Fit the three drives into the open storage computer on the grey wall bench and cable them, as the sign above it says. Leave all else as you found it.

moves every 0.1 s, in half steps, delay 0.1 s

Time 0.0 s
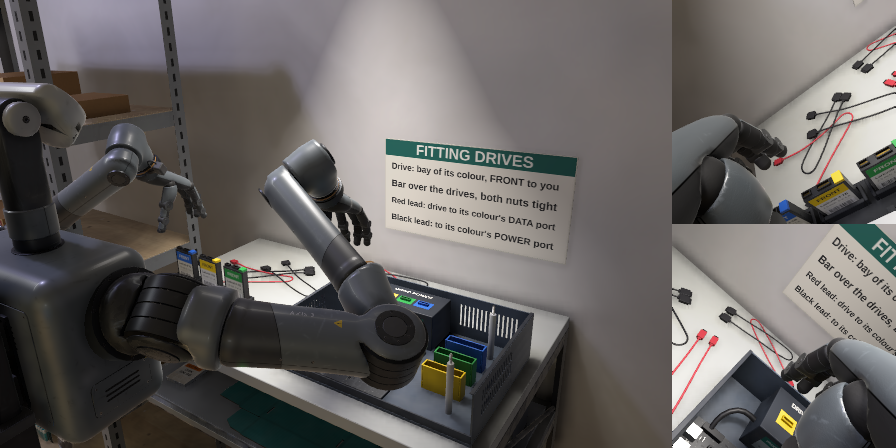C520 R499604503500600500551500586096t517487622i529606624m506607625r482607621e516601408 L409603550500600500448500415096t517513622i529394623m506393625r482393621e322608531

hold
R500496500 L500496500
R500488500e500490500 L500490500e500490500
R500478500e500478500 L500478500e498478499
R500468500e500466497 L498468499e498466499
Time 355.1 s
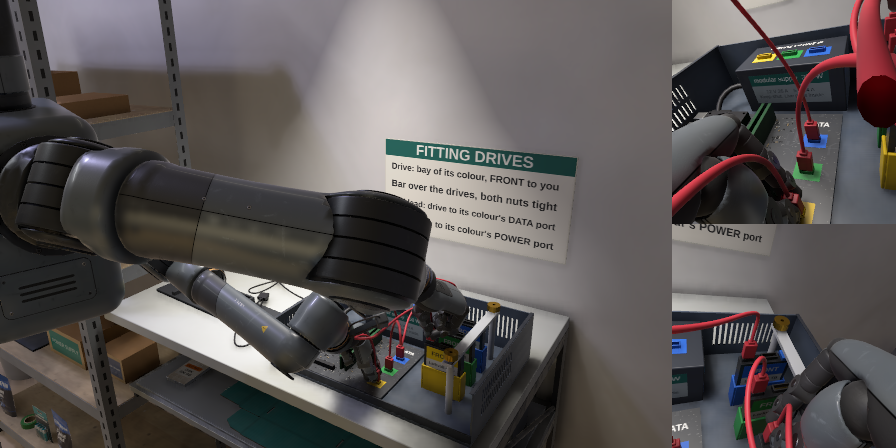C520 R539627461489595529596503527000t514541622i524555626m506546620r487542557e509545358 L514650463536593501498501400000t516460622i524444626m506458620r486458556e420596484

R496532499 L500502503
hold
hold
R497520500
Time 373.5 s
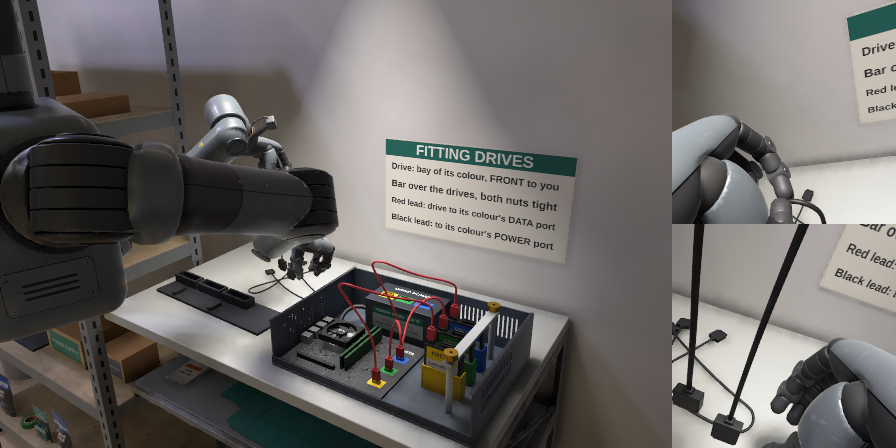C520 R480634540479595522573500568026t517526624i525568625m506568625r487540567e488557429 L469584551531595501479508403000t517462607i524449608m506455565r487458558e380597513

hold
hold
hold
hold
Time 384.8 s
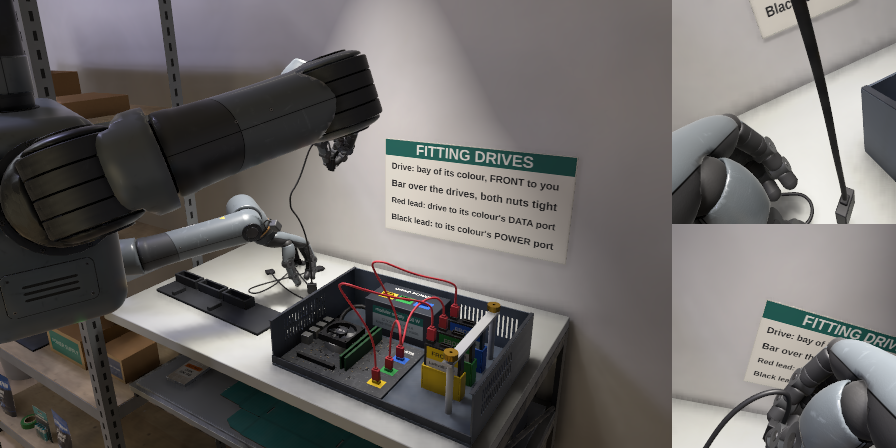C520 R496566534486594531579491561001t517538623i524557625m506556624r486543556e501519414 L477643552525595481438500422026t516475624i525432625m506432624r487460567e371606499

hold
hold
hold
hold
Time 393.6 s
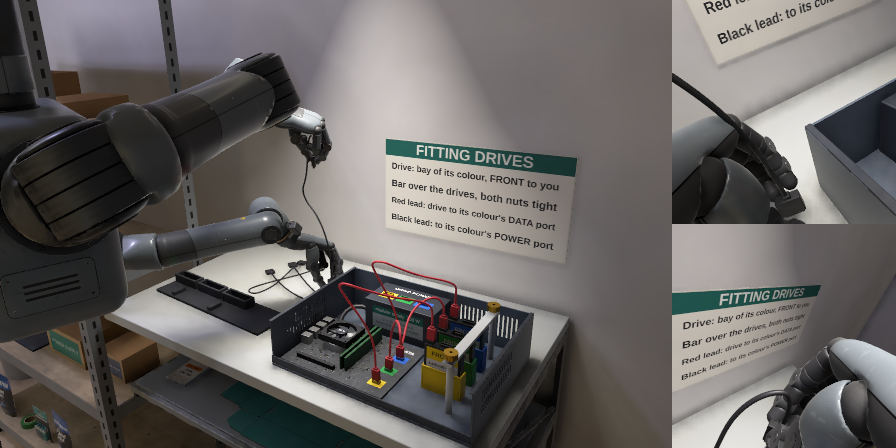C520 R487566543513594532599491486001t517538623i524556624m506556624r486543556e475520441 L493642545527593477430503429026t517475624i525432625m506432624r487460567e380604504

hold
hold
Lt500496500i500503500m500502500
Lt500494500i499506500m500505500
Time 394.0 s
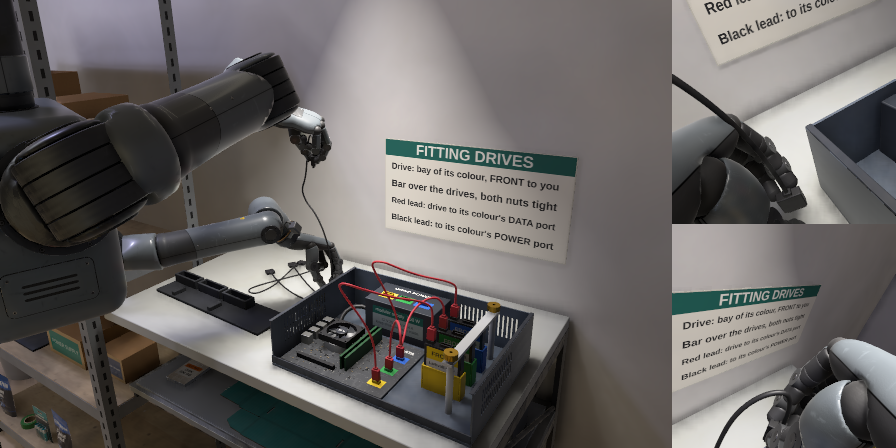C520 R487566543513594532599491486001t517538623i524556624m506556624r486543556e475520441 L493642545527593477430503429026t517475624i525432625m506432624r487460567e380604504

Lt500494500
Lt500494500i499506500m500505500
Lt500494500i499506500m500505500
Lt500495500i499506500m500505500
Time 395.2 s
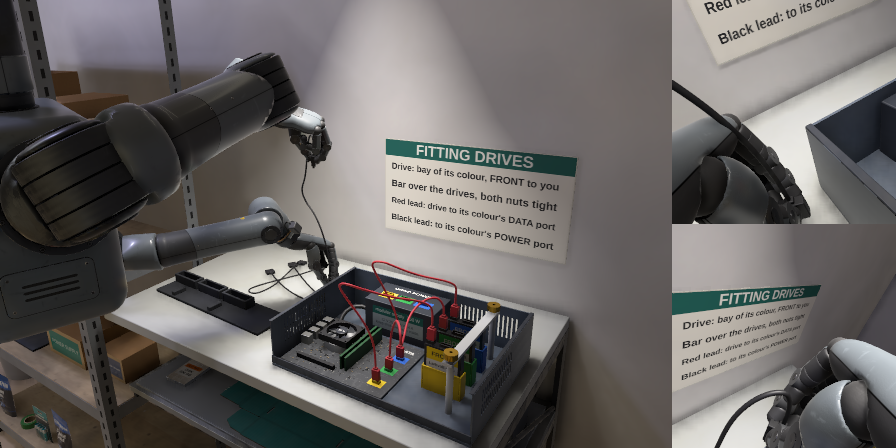C520 R487566543513594532599491486001t517538623i524556624m506556624r486543556e475520441 L493642545527593477430503429001t515461623i524445625m506443624r487460564e380604503

Lt511466481i498525488m500518490r500500497
Lt513474487i498523489m500514493r500500497
Lt514473486r500500497
Lt515472486m500515492
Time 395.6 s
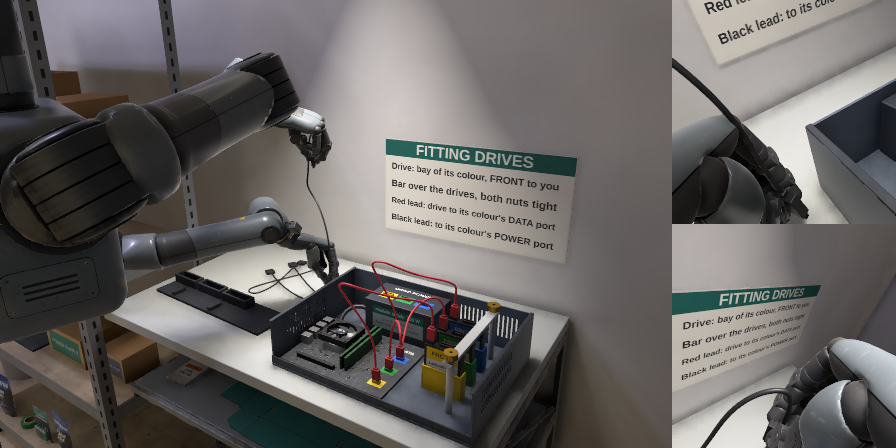C520 R487566543513594532599491486001t517538623i524556624m506556624r486543556e475520441 L493642545527593477430503429000t510455620i524445625m506445623r487460561e380604503

Lr500499497
hold
hold
Lt509483493i499513494m500508495
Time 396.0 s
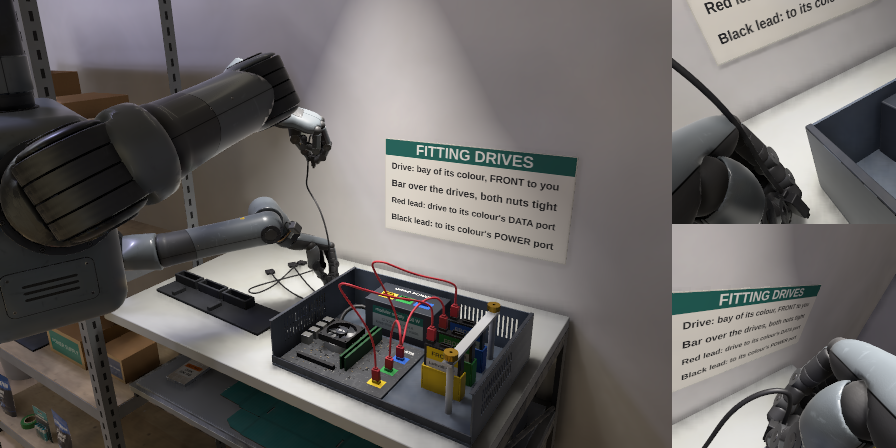C520 R487566543513594532599491486001t517538623i524556624m506556624r486543556e475520441 L493642545527593477430503429000t510456621i524445625m506446623r487459557e380604503

Lt501498500i500501500m500501500r500501501
Lt500501500i500499500m500499500
Lt500501500i500499500m500499500
Lt501502499i500499499m500497500
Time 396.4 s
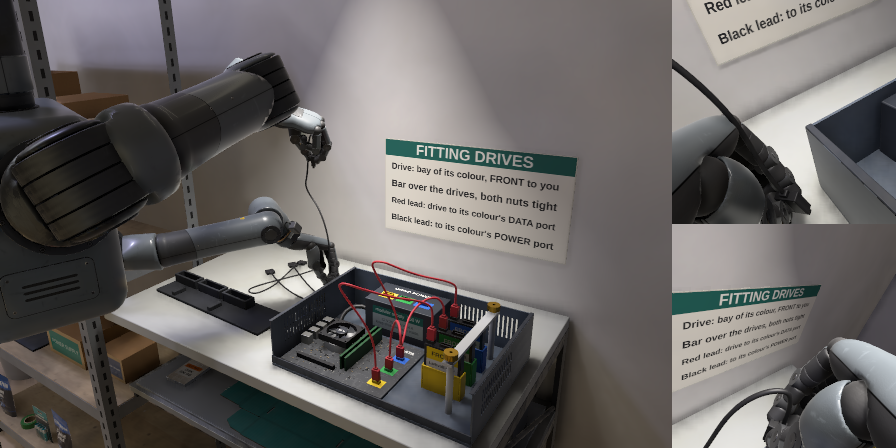C520 R487566543513594532599491486001t517538623i524556624m506556624r486543556e475520441 L493642545527593477430503429000t509457621i524443626m506446624r487460558e380604503

Lt501502499i500499499m500497500
Lt503510501i501492499m500491500r500500503
Lt506517502i501487499m500488501r500500505
Lt506515502i501490499m500491501r500501506
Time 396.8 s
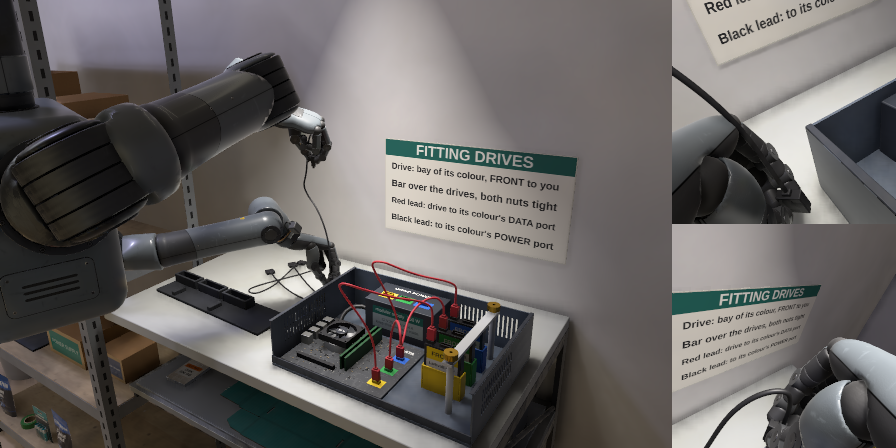C520 R487566543513594532599491486001t517538623i524556624m506556624r486543556e475520441 L493642545527593477430503429004t510461621i525440625m506441624r487460559e380604503

Lt504508502i500496500r500500505
Lt502502501r500500504
hold
Li500501500
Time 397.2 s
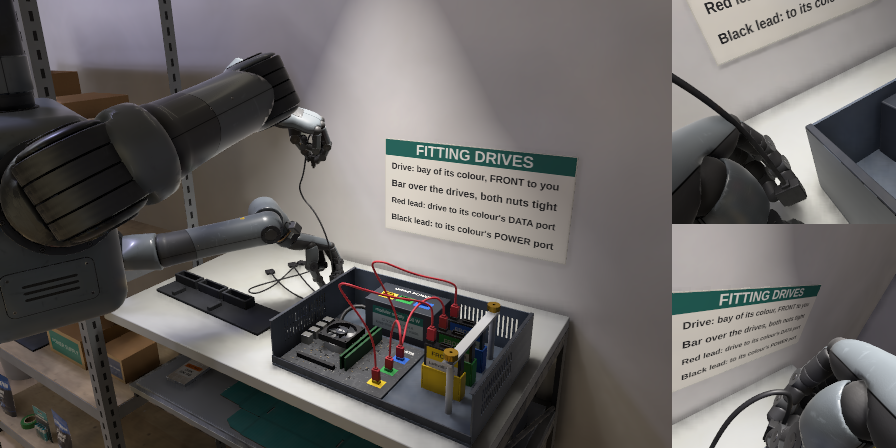C520 R487566543513594532599491486001t517538623i524556624m506556624r486543556e475520441 L493642545527593477430503429027t516475624i526431624m506433624r487460565e380604503

hold
hold
hold
hold
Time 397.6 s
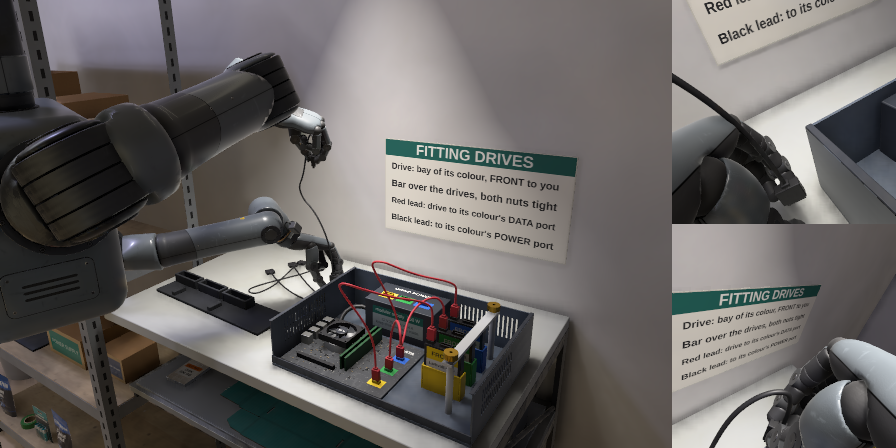C520 R487566543513594532599491486001t517538623i524556624m506556624r486543556e475520441 L493642545527593477430503429026t516475624i525432625m506433624r487460566e380604503

hold
hold
hold
L513494503497508497500t500495500i500504500m500505500
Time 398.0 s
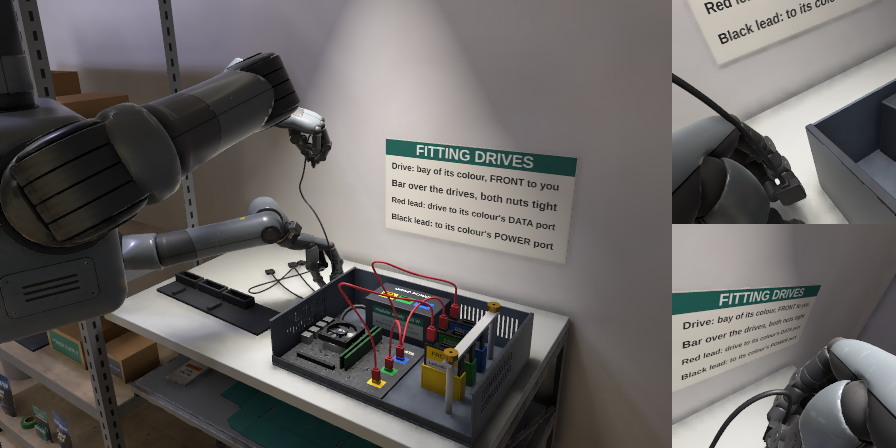C520 R487566543513594532599491486001t517538623i524556624m506556624r486543556e475520441 L493642545527593477430503429026t516475624i525432625m506433624r487460566e380604503

L523490510495516496500
L519490509497512497500t500495500i500504500m500505500
Lt500495500i500505500m500505500
Lt500495500m500505500
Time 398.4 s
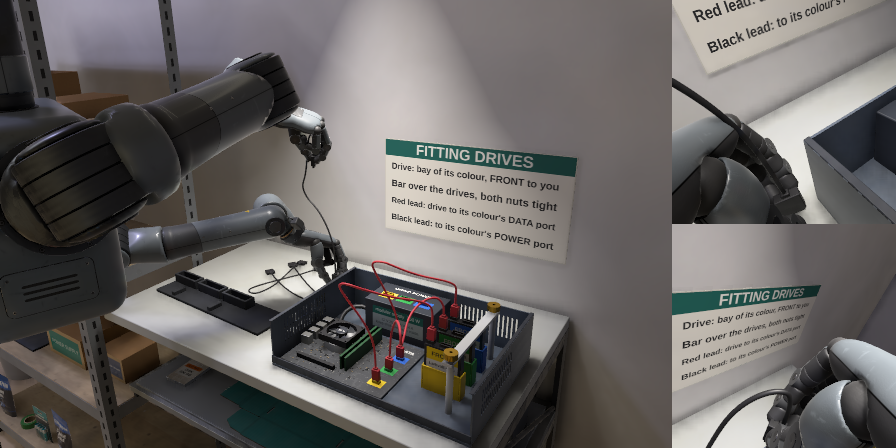C520 R487566543513594532599491486001t517538623i524556624m506556624r486543556e475520441 L496641547527592473425503434017t517470624i525435625m506437625r487460566e382601507

Lt500495500i500505500m500505500
Lt500495500i500505500m500505500
Lt500495500i500505500m500505500
Lt500500499i500505500m500501500
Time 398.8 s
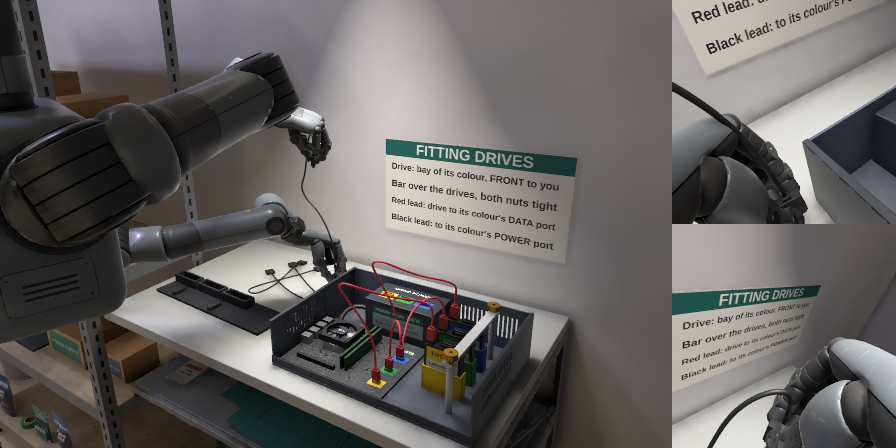C520 R487566542513594532599491486001t517538623i524556624m506556624r486543556e475520441 L496640546527592473425503434007t517465624i525441625m506443625r487460566e382601507

Lt501489496i500505498m500505497
Lt504470486i499513494m500513492r500499498
Lt507455474i498520489m500521487r500500497
Lt508454470i498523488m500523486
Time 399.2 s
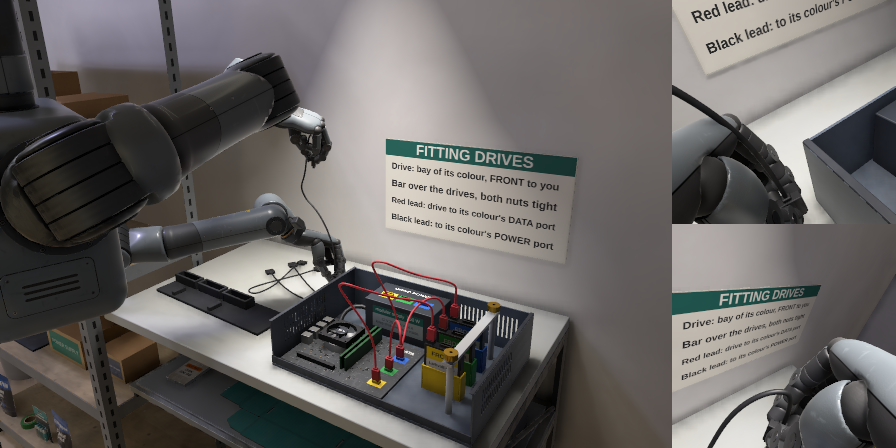C520 R487566543513594532599491486001t517538623i524556624m506556624r486543556e475520441 L496640546527592473425503434003t516464623i524443624m506444624r487460566e382601507

Lr500500497
R515504495500498500500 L498494499t509456471m500523485r500500497
R549510487498492499500 L498482499503498500500i498524488m500524485
R588516475498486499500 L498470496504494498500r500500497e492500503
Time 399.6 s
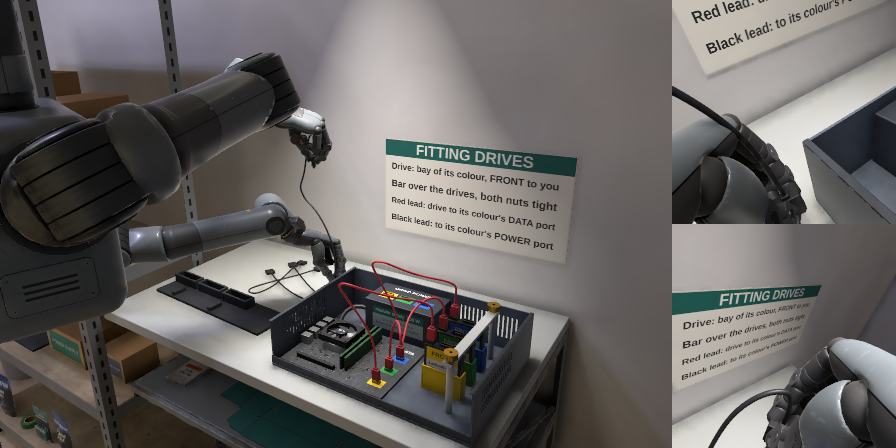C520 R488566542513594532599491486001t517538623i524556624m506556624r486543556e476521441 L496640546527592473425503434001t516461622i524443624m506444624r487460562e382601507

R618522464500480500500 L501458493506492500500
R632526458500478500500e581506430 L499452492506492500500
R632528458500476500500e571506427 L499452492506494500500r500499498
R627526459500474500500t508542475i497470482e561512429 L499454492506494500500
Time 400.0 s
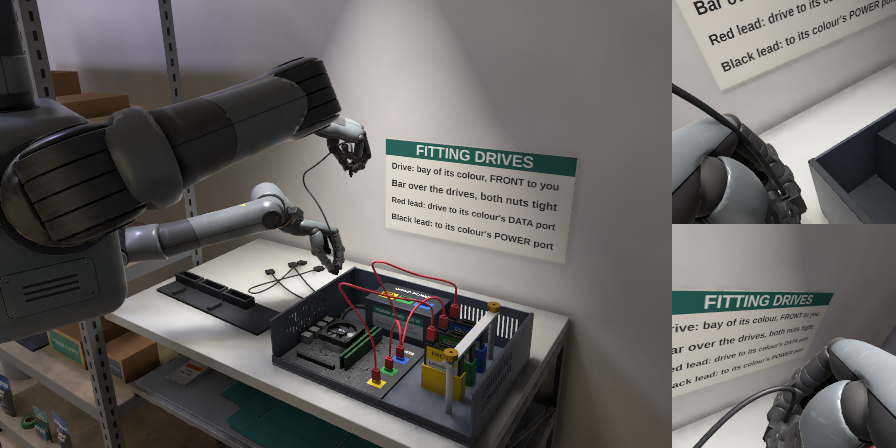C520 R510571536509594533600490500001t517538623i524556624m506556624r486543556e491522429 L496632545529593478428506431001t516461622i524443624m506444625r487460559e381602507

R620526459500474500500e552514434 L501456493507492498500
R616524457500476500500 L504458490505492497500r500499499
R610524458500474500500 L506462487504494498500
R600524457501472498500 L507464485506496500500
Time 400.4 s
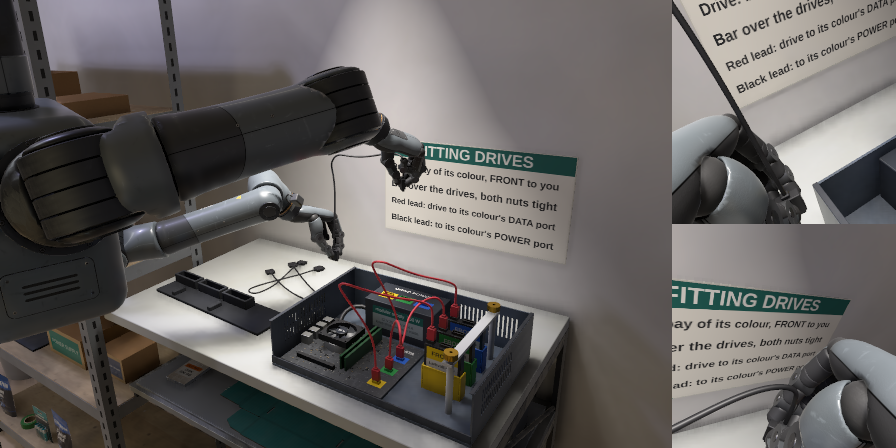C520 R536577526503594533598490519001t517538623i524556624m506556624r486543556e502525414 L496622544531593484432510427001t516461622i524443624m506444625r487459558e381602506

R590522457501472498500 L509468484506494500500
R583520456500472497500e518514460 L513472482
R570520455498470499500e513508466 L515476479503496500500
R562522453500470500500e512508465 L520480477503496500500
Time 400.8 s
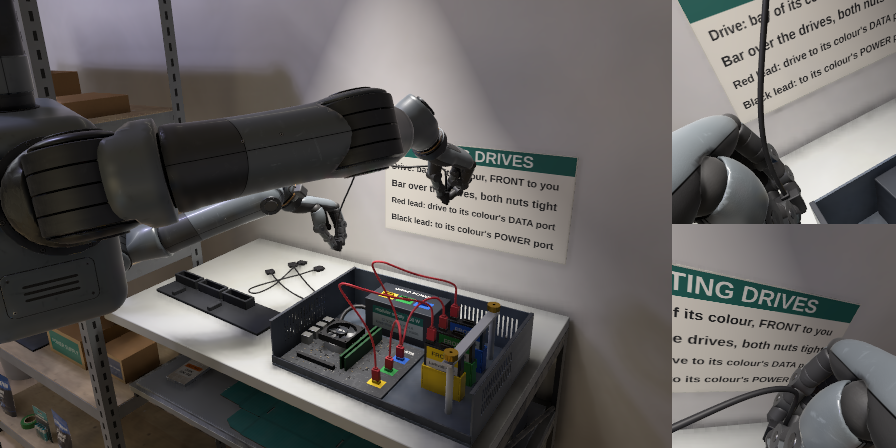C520 R556582517497594533592489539001t517538623i524556624m506556624r486543556e507529404 L498615541533594488435513425001t516461622i524443624m506444625r487458557e384602505

R552522452500470500500e511512469 L526482473504496498500
R540524450500470497500e511510469 L532484469504496498500
R529526448500472497500 L539490465503496500500
R519528445498474499500 L545492460503496500500
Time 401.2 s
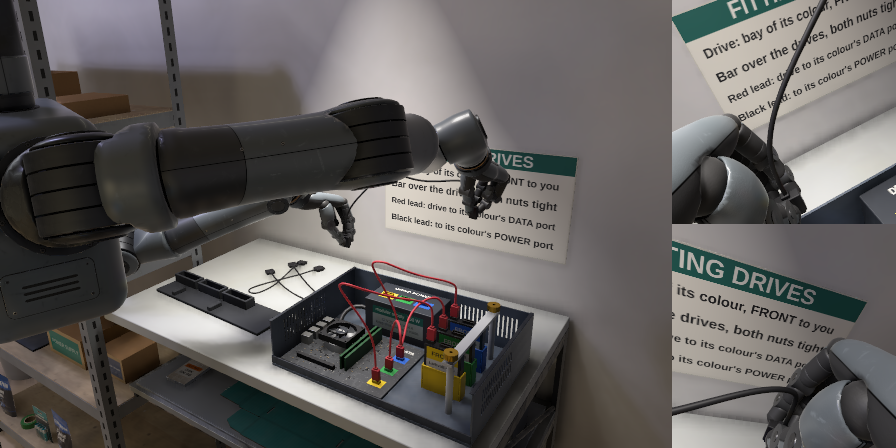C520 R567587506490594532580489558001t517538623i524556624m506556624r486543556e510531398 L504611535534594491438515423001t516461622i524443624m506444625r487458557e389602504

R509530444500476500500 L552496455
R499532443500478500500 L560498452503498500500
R490536441498480499500 L566502448
R483538443498482499500 L567504447501498498500e553484490
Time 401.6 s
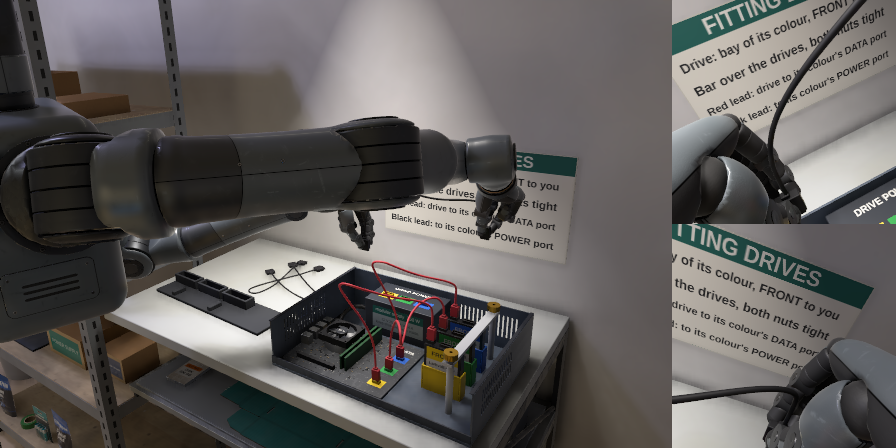C520 R569594494485594530569488572001t517538623i524556624m506556624r486543556e512535388 L515610526534594494439517422001t516461622i524443624m506444625r487458557e399601500

R479540445499484502500 L567508447t510457472i498525487m500524484r500499499e549474508
R477540451499486502500 L564512450e547466516
R476542458500488500500 L559518456e545468509
R478544468500492500500 L552522461e541470504
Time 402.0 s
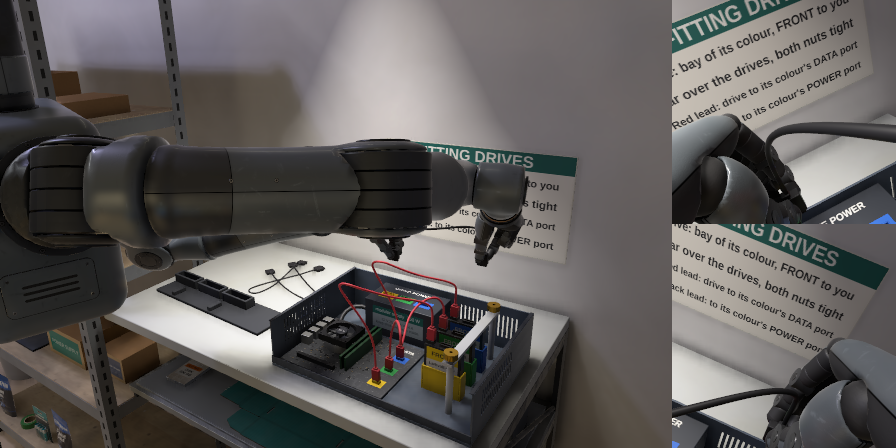C520 R565602482482594527560488579001t517538623i524556624m506556624r486543556e512538377 L529612514534594495440517422001t517461623i524443624m506444624r486457557e411596500

R483546474500494500500 L543526466501500498500e534474503
R486544483 L534530473e527478505
R490544494499498502500 L524536481e520482507
R492544501 L516536487e513484509
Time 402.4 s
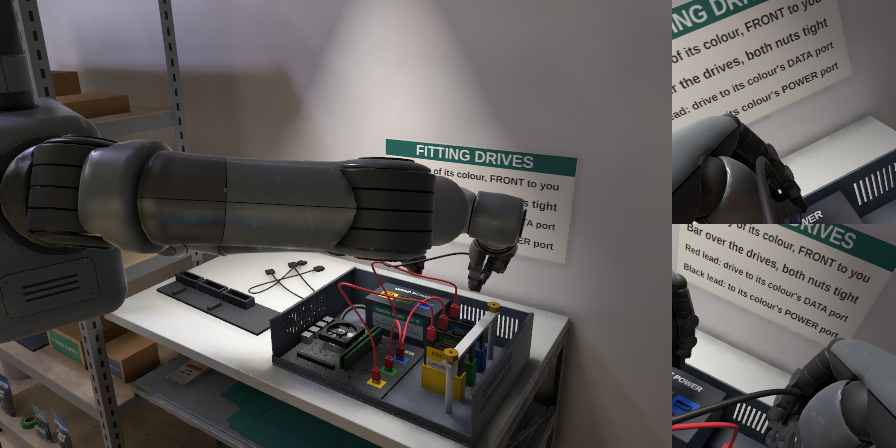C520 R561612477481594527556488582001t517538623i524556624m506556624r486543556e512541372 L539618506534594496440518422001t517461623i524443624m506444624r486457556e418590501

R496540505 L509534492e509488505
R498532506500502500500 L504528495t508455470m500524485e506496500
R499522504 L503520497
R497514503 L503514497
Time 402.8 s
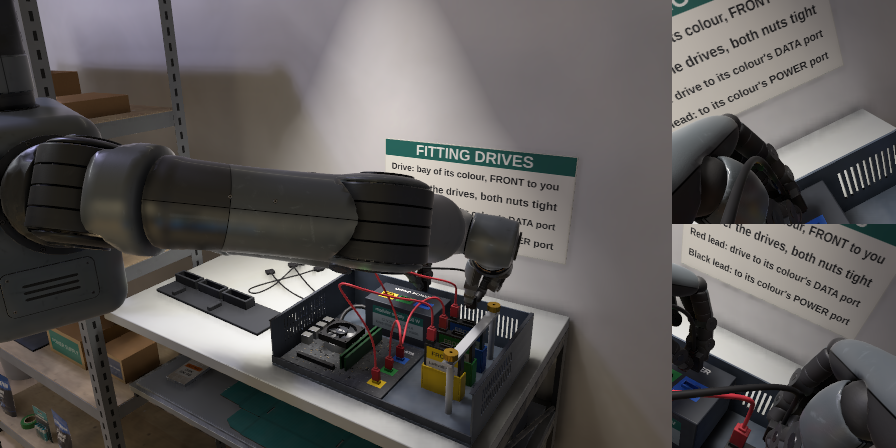C520 R560620477480594526556489582001t517538623i524556624m506556624r486543556e512545374 L542625504534594495440518422001t516461622i524443624m506444624r486457556e420588502

R499506502
hold
hold
R500510500496506505500 L498510499495498503500
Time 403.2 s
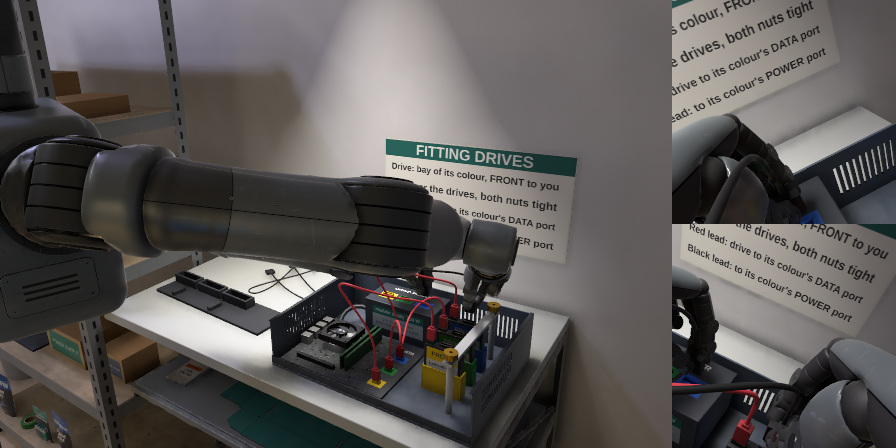C520 R560622478481594526556489582001t517538623i524556624m506556624r486543556e512546375 L542627504534594495440518422001t516461622i524443624m506444625r486457556e421588501

R502520501494510510500 L498522496492498506500
R502520501496506510500 L498522496
R500514500499502504500 L500516497
R498514499 L498516499
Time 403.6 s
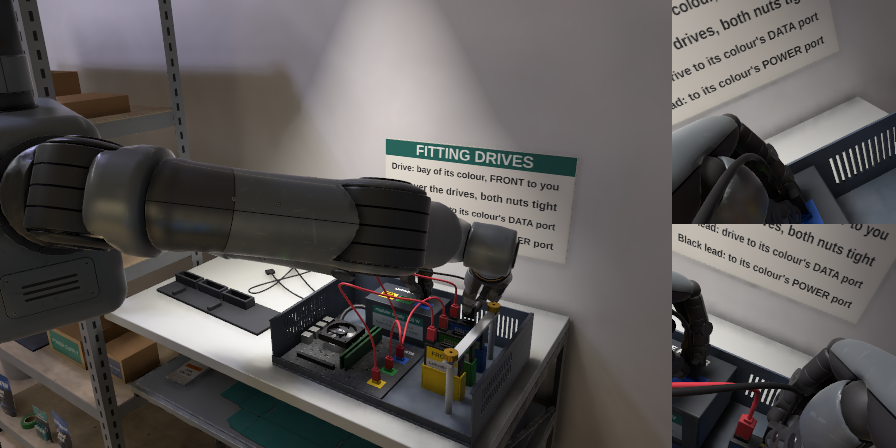C520 R560625478476594525560494580001t517538623i524556624m506556624r486543556e511548377 L542630503532594492440514421001t516461622i524443624m506444625r486457556e421588500

R498516499 L497520500
R500518497498494499500 L497524500499494502500
R500520497499490502500 L496528499499490502500
R500526497499502502500e502504507 L497532500500502503500
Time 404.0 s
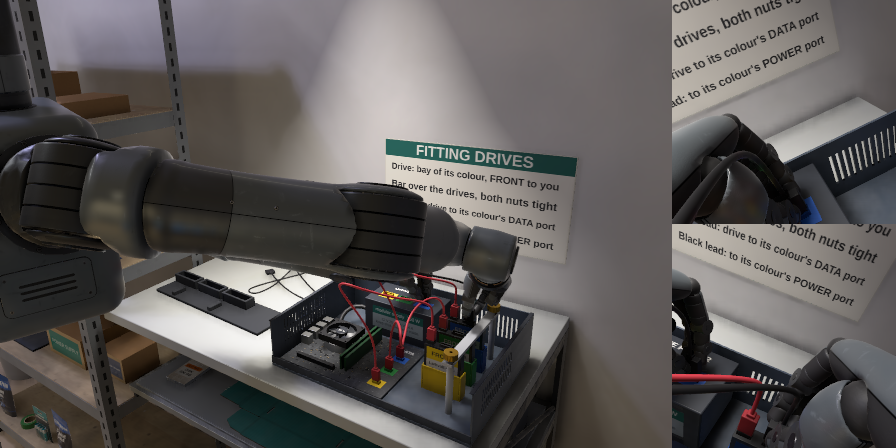C520 R560627478477594525559493580001t517538623i524556624m506556624r486543556e511549378 L542631503533594493442514420001t516461622i524443624m506444625r486457556e422588499

R500530497499514502500m500478487e503486503 L497536500499514504500
R497532497496508502500 L496538502499508504500
R497534497497498503500 L497540500498498506500
R498534496497496503500t508546470i498476488 L497540500
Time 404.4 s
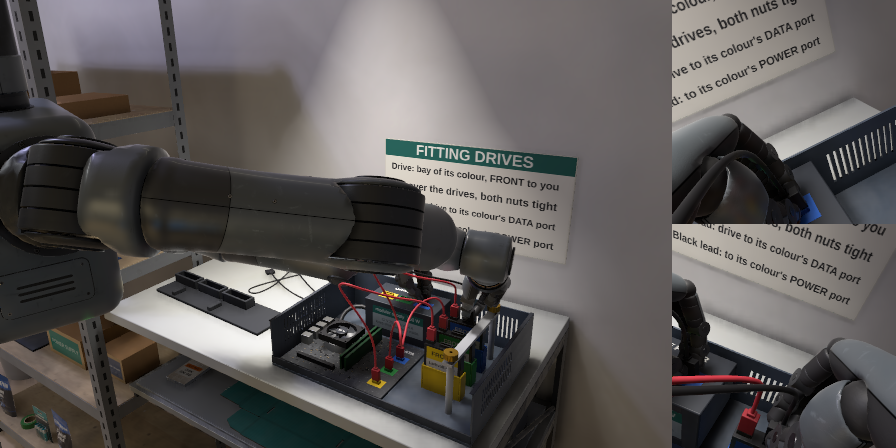C520 R560627478478594526562492578001t516538623i524555624m506556624r486543556e512548378 L541632503534594492439516422001t516460622i524442625m506443625r486457556e421589499

L497538500498498506500
hold
hold
hold
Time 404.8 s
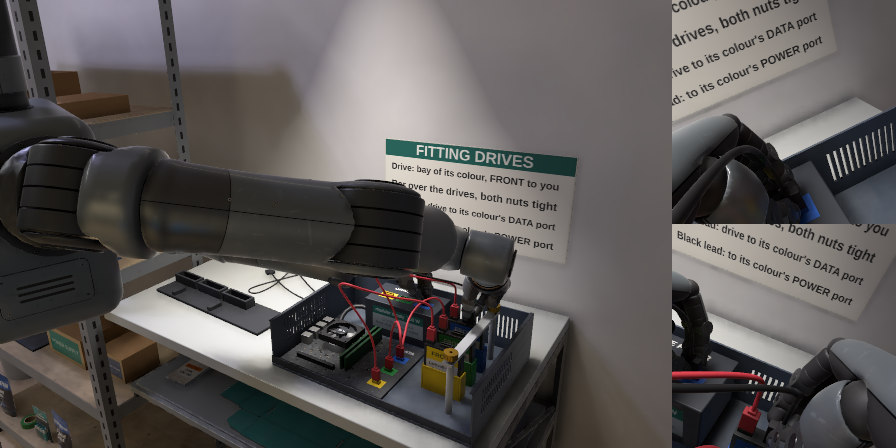C520 R560628477478594526561492579001t516538623i524556624m506556624r486543556e511548378 L541632503534594492440516422001t516460622i525442625m506443624r486457556e421589499

R500518500 L499522502
R502506501 L500508503
R502496501 L502500501
R503490500 L502494501
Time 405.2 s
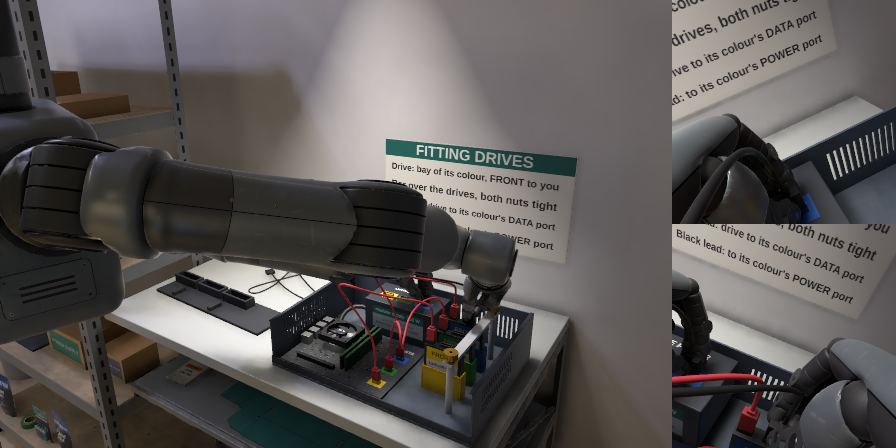C520 R560628478477594525561493579001t516538623i524556624m506556624r486543556e511548378 L542632503533594492440514421001t516460622i524442625m506443625r486457556e421589499

R503488500 L502492501
hold
hold
R500494500t504526489i499487495m500487494 L499496502t504475489i499514495m500514494
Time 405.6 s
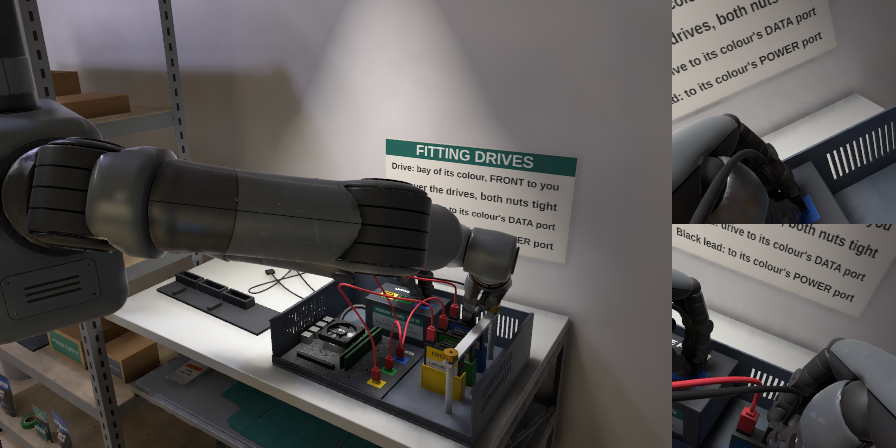C520 R560627478476594524561495579001t515538623i524556625m506557625r486543556e512548378 L542632503531595492440513421001t516460622i524442625m506443625r486457556e421589499

R500498500t501500500i500499500m500499500 L499498502t500499500i500501500m500501500
R500500500t500499500i500501500m500501500 Lt500501500i500499500m500499500
R501498498t500499500i500502500 L497498500t500501499i500498499m500498499
R508486491t500500499i500502499m500502499 L489484506t500501499i500498499m500498499e490498515
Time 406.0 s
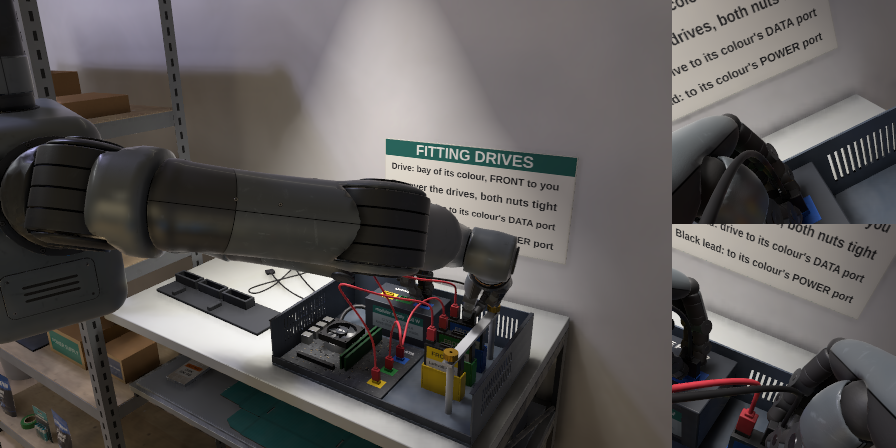C520 R560627478477594525561494579005t516536624i524557625m506558625r486543556e511548378 L542632503532594492440513421005t516463623i525441625m506442625r486457556e421589499

R516470485t500499499i500503499m500503499 L474468515502500501500t500501499i500498499m500498499e479500527
R517450483496502499500t500493500i501507500m500507500r500499504 L455462519503498508500t500507500i501494500m500494500r500501504e470502532
R514436483493506496500t501493500i501506500m500505500r500499505 L436466522504498517500t500507501i500496500m500495500r500503506
R512420484487510494500r500499505e504436483 L419468523506498526500t501506501r500503507
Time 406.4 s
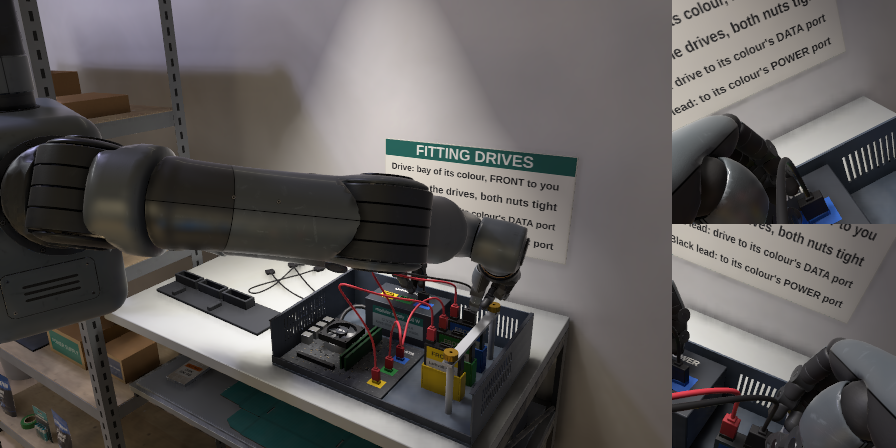C520 R563621475477594524561495579011t516534623i525561624m506561624r486543557e512545376 L537626506530595493440513421011t516465622i525438624m506439624r486457557e417589504

R507410485484512491500t501499500i500501500r500499505e499428483 L408472524508496531500r500501506
R506404487484514491500r500499505e498434487 L405476521508496533500r500500504
R503410487482514493500r500499504e494442489 L408478521508496533500r500500503
R504426490485512493500e495456496 L425482517509498529500
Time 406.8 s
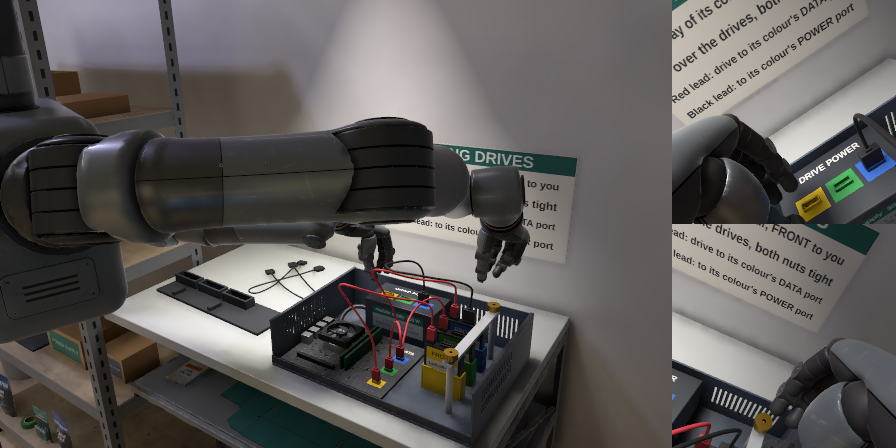C520 R566602472484598516568499574019t517529623i525565624m506564625r487541564e512531372 L517620511510599499440505420019t517471623i525435624m506435624r487460565e410589511

R504446493490508494500e497470500 L443486514507498522500
R504474495494504498500r500500501 L469494508
R501492498 L490500502500500506500
L500500500
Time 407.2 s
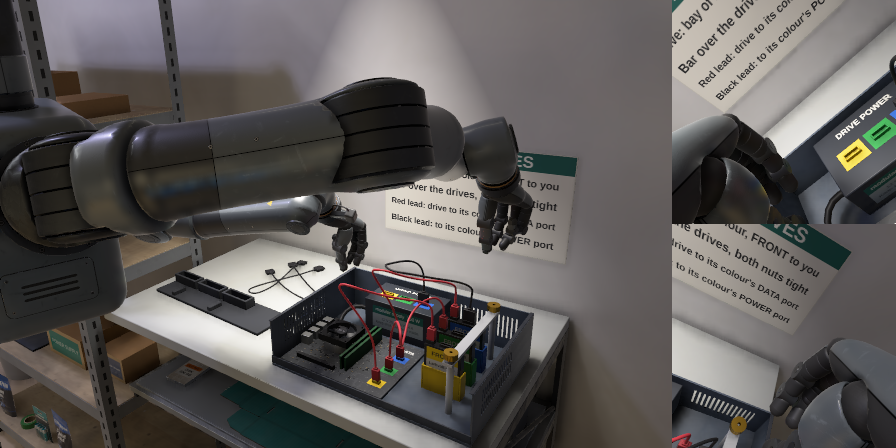C520 R566590470489599508572502569019t517529623i525565624m506564625r487540566e511524371 L504617515496600504441501419019t517471623i525435624m506435624r487460567e405589514

hold
hold
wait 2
R499502502
hold
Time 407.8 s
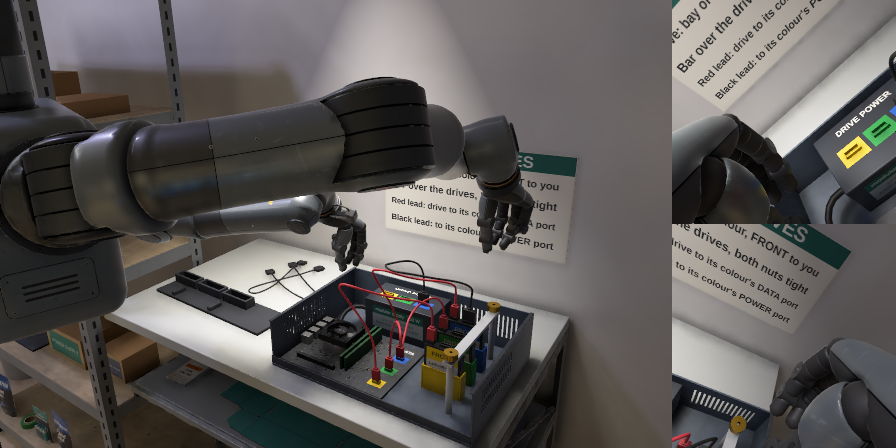C520 R566590470489599508572502569019t517529623i525565624m506564625r487541567e511524371 L504617515494600504441500419019t517471623i525435624m506435624r487460567e406589514

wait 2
Lt500501501i500498501m500501500
Lt500510502i501488503m500507496
Lt499524503i502474503m500520477
Lt500535499i503466499m500521460
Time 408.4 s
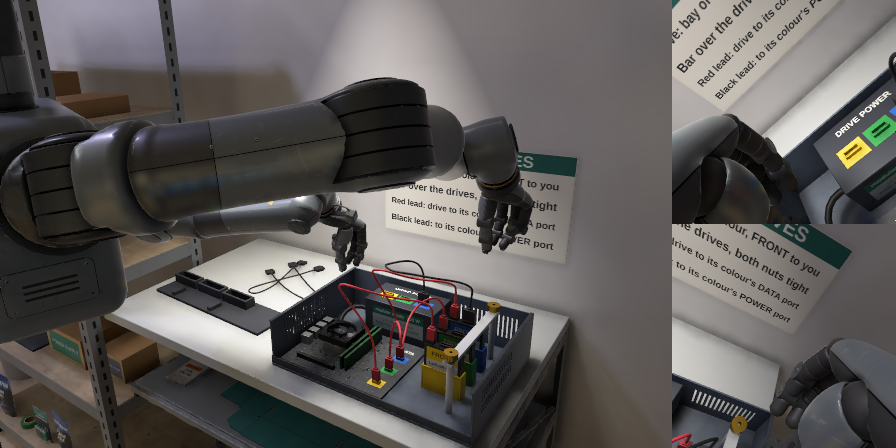C520 R566591470489599508572502569019t517529623i525565624m506564625r487541567e511524371 L504617515494600504441500419023t517473624i525432625m506437624r487460567e406589514

Lt501532496i503472496m500512460
Lt501520496m500502474
Lm500499489
Lm500499496
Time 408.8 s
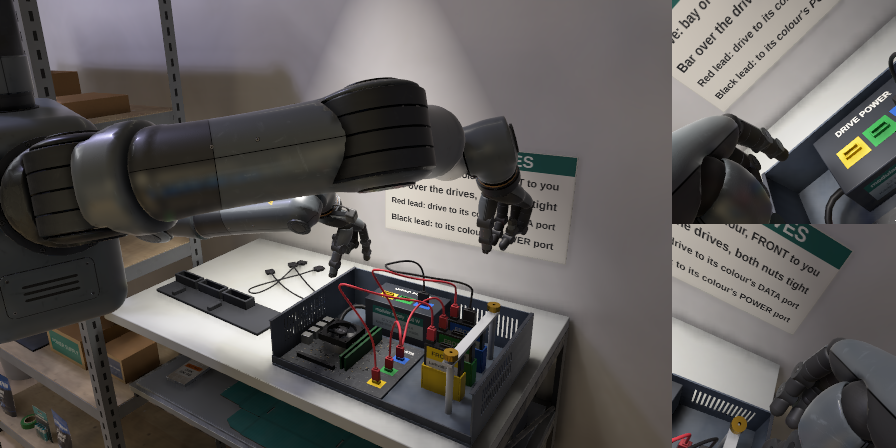C520 R566591470489599508572502569019t517529623i525565624m506564625r487541567e511524371 L505617515494600504441500419066t517510623i529397624m506457579r487460567e406589514

Li500499500
Lm500500499
L499500502500498500500t500498501i499506502
L490496515500490500500t500493502i499514502
L479490530500482497500t500489502i499516500
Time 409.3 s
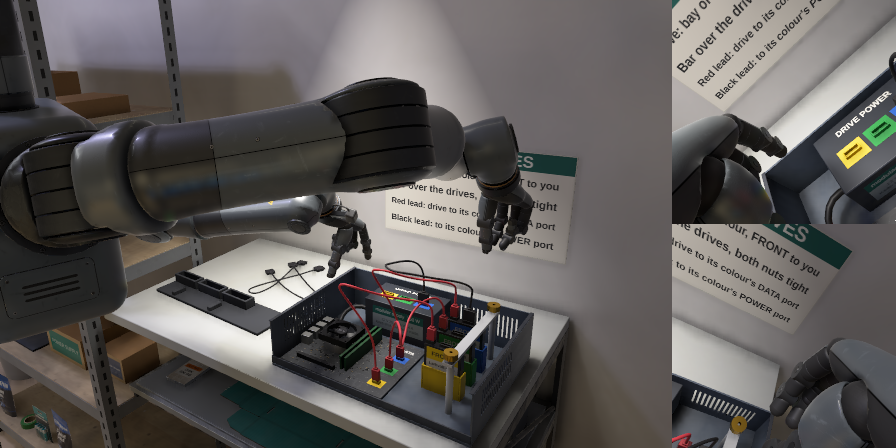C520 R566591470489599508572502569019t517529623i525565624m506564625r487541567e511524371 L504617515494600504441500419070t517513622i529395624m506456575r487460567e406589514

L469486542500474497500t500487501i499512497
L467486548500470497500i500510490
L465488549500470497500i500511485
L465494549498470499500t499497496i499510488
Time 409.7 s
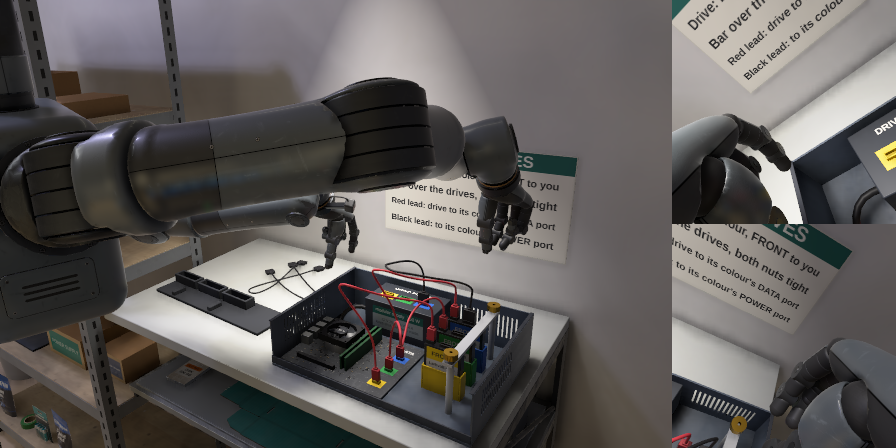C520 R566591470489599508572502569019t517529623i525565624m506564625r487541567e511524371 L499615523496600503456501410047t517498625i527414621m506456575r487460567e403589515

L465504549498468499500t500492490i499510493e486500507
L465514549500468497500t500488484i499510498e485502505
L464528551501468498500t500490486i499511499e483506501
L465538549501468498500t500491492i499511500
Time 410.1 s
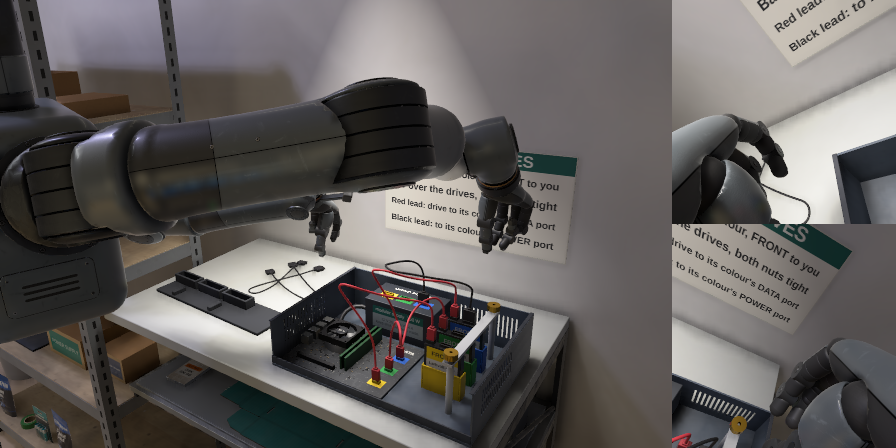C520 R566591470489599508572502569019t517529623i525565624m506564625r487541567e511524371 L492615534497600501478500402030t517489616i526428609m506456575r487460567e400590516

L467548548500468497500t500490498i500505500
L468558546500470497500t500488500i500504500
L471566543500474497500t500490500
L472572539500476497500t500492500
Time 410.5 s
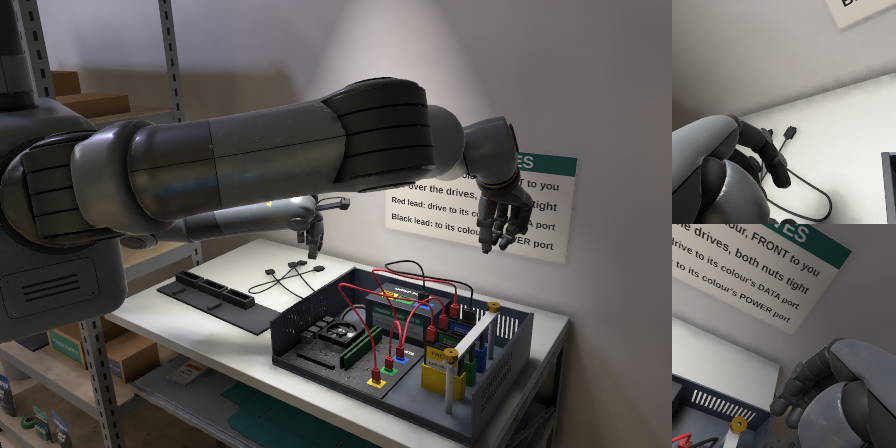C520 R566591470489599508572502569019t517529623i525565624m506564625r487541567e511524371 L485625544499600500502500400014t517477608i525437609m506456575r487460567e396593515

L477574530501480498500t501499498i500507497m500500499r500500499
L485576521501486498500t500503500i500501500m500499500r500499500e497508492
L494566510t500499500i500499501m500500501
L496550505500498500500m500500501r500500501
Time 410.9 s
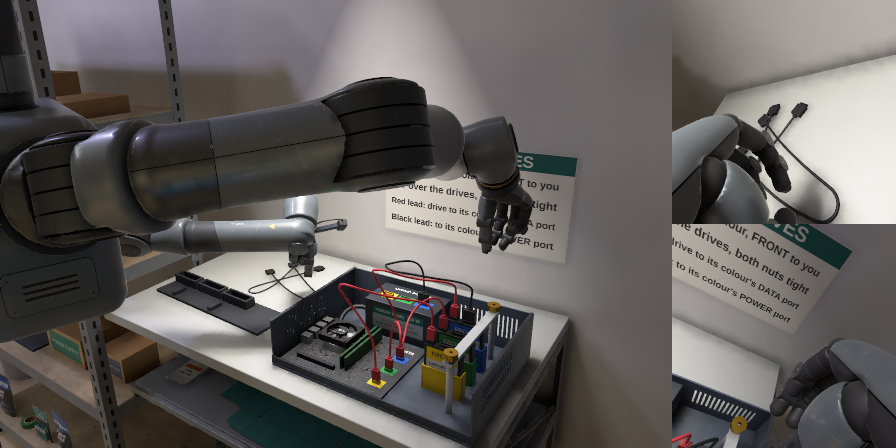C520 R566591470489599508572502569019t517529623i525565624m506564625r487541567e511524371 L480642551500600500517500401006t518472607i525442607m506456574r487460566e394595512

L498528499t500497499i500502499m500501500
L500510500t500498500i500499500
L500500500
hold
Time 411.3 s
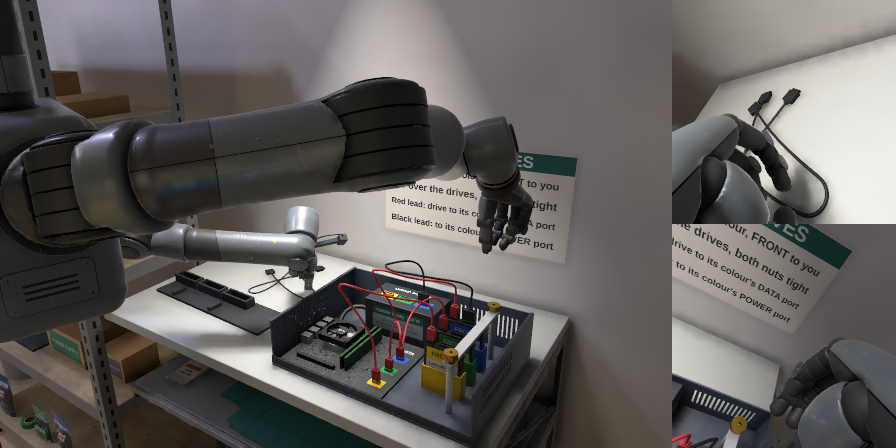C520 R566591470489599508572502569019t517529623i525565624m506564625r487541567e511524371 L480649552500600500517500402004t518469607i525441608m506457575r487460567e394596511

Lm500499500
hold
L498510499500496500500
L498530499500490500500
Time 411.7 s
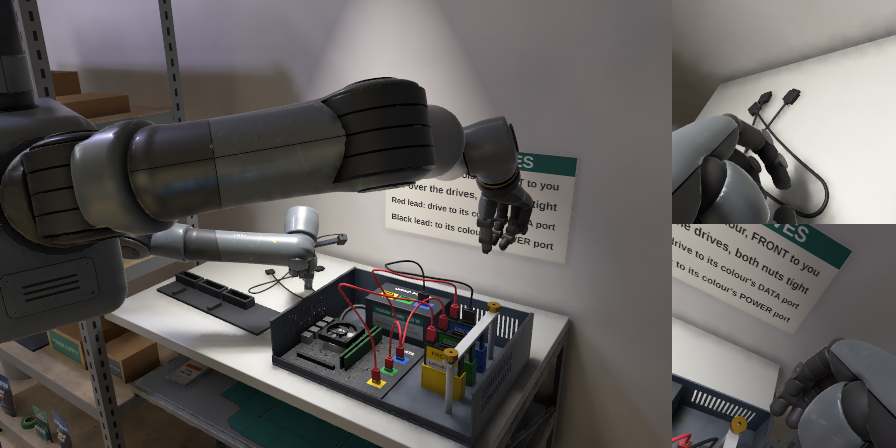C520 R566591470489599508572502569019t517529623i525565624m506564625r487541567e511524371 L480649552500600500518500402005t518469608i525439609m506456575r487460567e394596511

L498542496500488500500
L500540497500490500500
L500532497
L500524497
